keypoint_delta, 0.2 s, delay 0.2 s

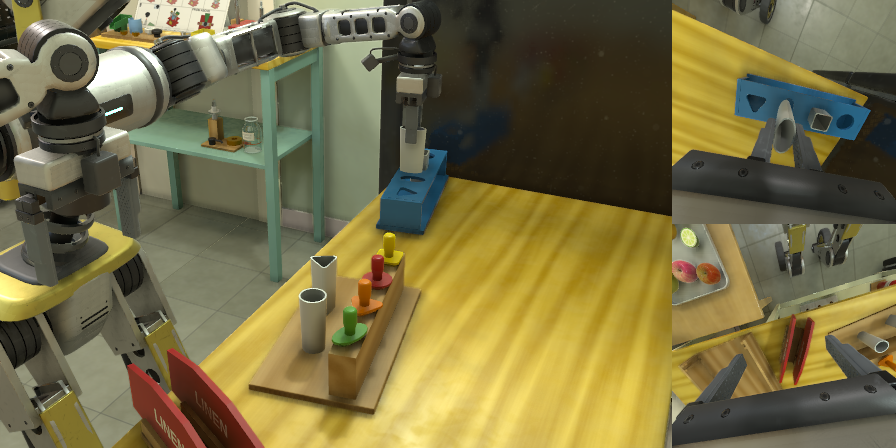R -265 386 711, 0 100 0, 50 0 87, 110. L 142 477 1324, -1 100 0, 29 0 96, 24. Base. Camera 1497, 0 45 89, 100 0 0

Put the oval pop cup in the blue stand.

R500500500 L504505506497501491503501510 B500500500
